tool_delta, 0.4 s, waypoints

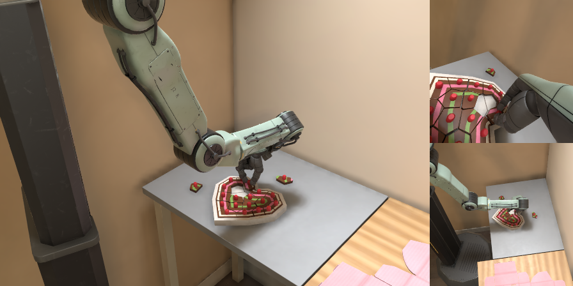R 81 865 1194, 0 100 0, -79 0 61, 1, tips 20 41 148, 22 69 150, 8 54 76, -14 52 68. Camera 1719, -2 52 86, 100 4 0

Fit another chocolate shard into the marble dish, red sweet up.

R500500505500500500499t501508498i502491497m500499501r500499500
